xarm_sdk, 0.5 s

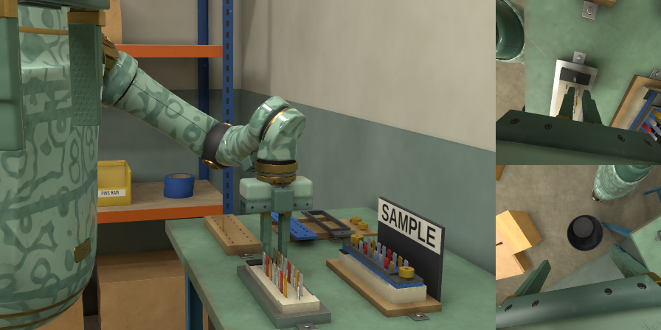R 341 -482 337, 0 0 -100, 0 100 0, 110. L 433 120 53, -1 0 -100, 92 40 -1, 15. Base. Camera 528 -878 384, -14 97 -18, 99 14 1
right.set_servo_cartesian([340.7, -482.2, 336.8, 180.0, 0.0, 180.0])
right.set_gripper_position(850)
left.set_servo_cartesian([433.3, 119.9, 53.2, -179.7, 0.0, 113.4])
left.set_gripper_position(120)
base.move(0.0, 0.0, 0.0)

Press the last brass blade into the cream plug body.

right.set_servo_cartesian([340.7, -482.3, 336.9, 180.0, 0.0, 180.0])
left.set_servo_cartesian([426.7, 131.0, 81.6, -179.7, 0.0, 113.4])
